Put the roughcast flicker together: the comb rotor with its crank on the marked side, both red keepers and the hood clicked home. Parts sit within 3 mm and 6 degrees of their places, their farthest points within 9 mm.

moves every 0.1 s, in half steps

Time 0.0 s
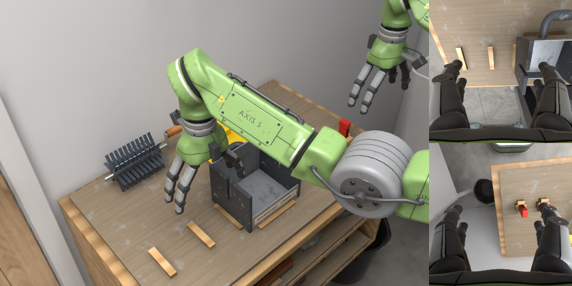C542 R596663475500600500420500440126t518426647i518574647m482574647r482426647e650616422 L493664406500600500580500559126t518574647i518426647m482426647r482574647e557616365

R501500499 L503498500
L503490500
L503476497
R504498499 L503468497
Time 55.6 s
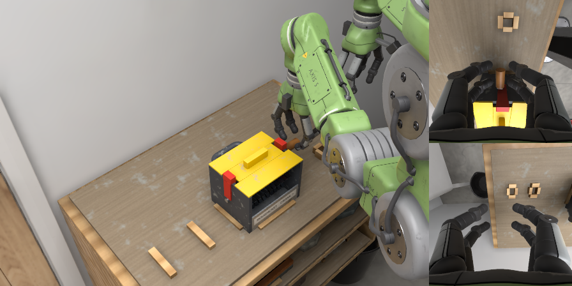C542 R582657481500600500423500436042t519471646i518529647m482528646r482471646e626617421 L544672448500600499564500423027t519521646i518479646m482478647r482522646e557619373

L493528507
L490518510
L493510507
L497502500
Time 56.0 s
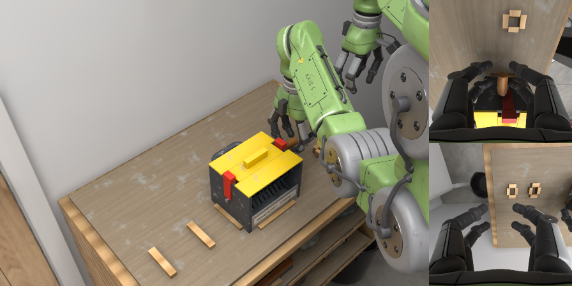C542 R582657481500600500423500436042t519471646i518529647m482528646r482471646e626617421 L542676450500600499564500423027t519521646i518479646m482478647r482522646e556621374

L504498490
L510496485
L512496483
L512494486
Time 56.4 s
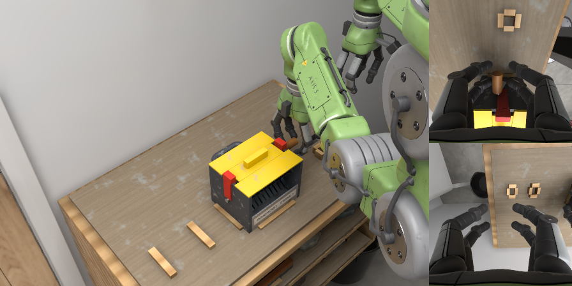C542 R582657481500600500423500436042t519471646i518529647m482528646r482471646e626617421 L544675447500600500564500423027t519521646i518479646m482478647r482522646e557621372

L510494488
L509496489
L506498492
L504496493
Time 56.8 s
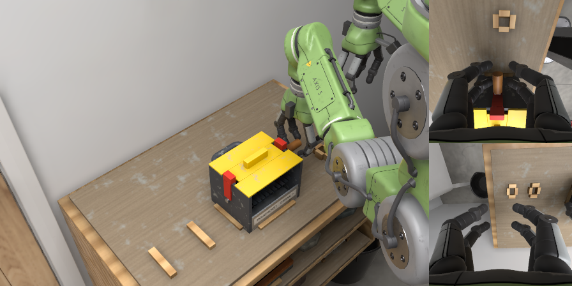C542 R582657481500600500423500436042t519471646i518529647m482528646r482471646e626617421 L545675446500600500564500423027t519521646i518479646m482478647r482522646e558621370

hold
hold
L499496501
L497492503
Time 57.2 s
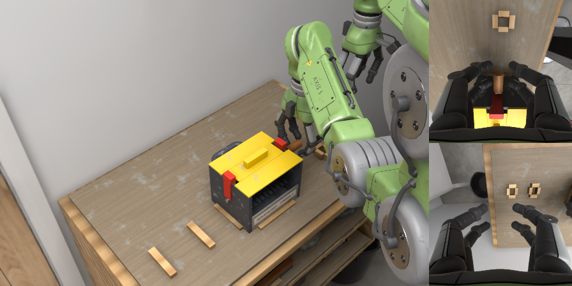C542 R582657481500600500423500436042t519471646i518529647m482528646r482471646e626617421 L545674446500600500564500423027t519521646i518479646m482478647r482522646e558621370

L496480501
L496466501
Re499498501 L499446501e495490513
L499428501
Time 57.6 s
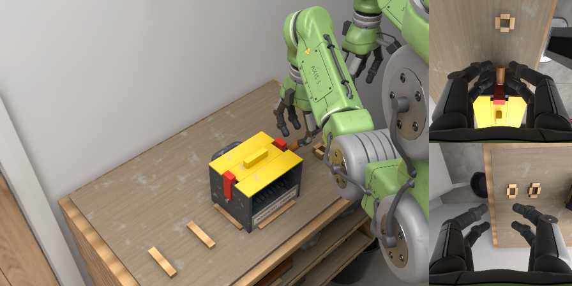C542 R582657481500600500423500436042t519471646i518529647m482528646r482471646e626616421 L545665447500600500564500423027t519521646i518479646m482478647r482522646e557619372

L497420500
L499424499
L500452497
hold
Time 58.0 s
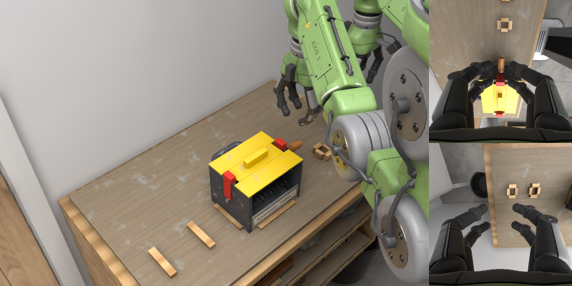C542 R582657481500600500423500436042t519471646i518529647m482528646r482471646e626616421 L544652447500600500564500423027t519521646i518479646m482478647r482522646e557611373

L501498499
hold
hold
hold
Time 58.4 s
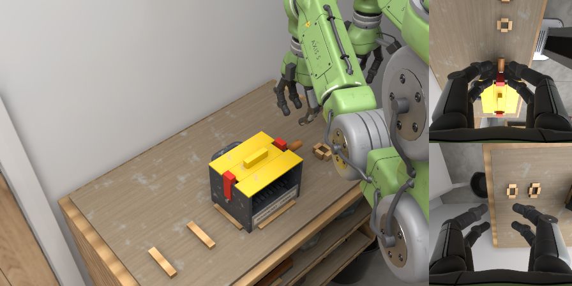C542 R582657481500600500423500436042t519471646i518529647m482528646r482471646e626616421 L544652447500600500564500423027t519521646i518479646m482478647r482522646e557610374

hold
hold
hold
hold
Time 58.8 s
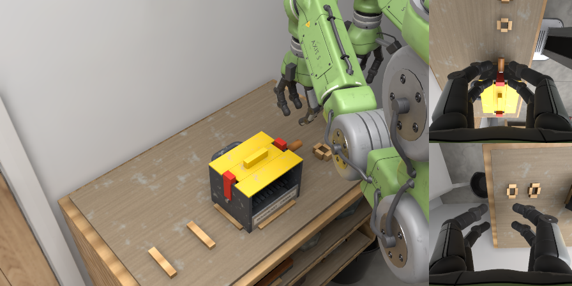C542 R582657481500600500423500436042t519471646i518529647m482528646r482471646e626616421 L544652447500600500564500423027t519521646i518479646m482478647r482522646e557610374

hold
hold
hold
hold
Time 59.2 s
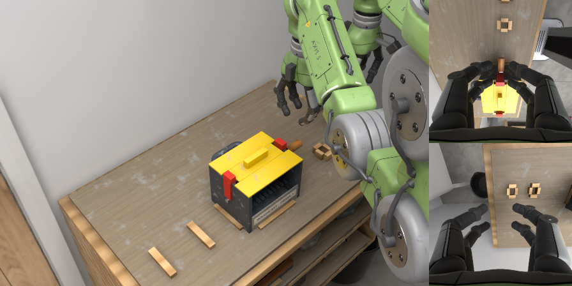C542 R582657481500600500423500436042t519471646i518529647m482528646r482471646e626616421 L544652447500600500564500423027t519521646i518479646m482478647r482522646e557610374

done
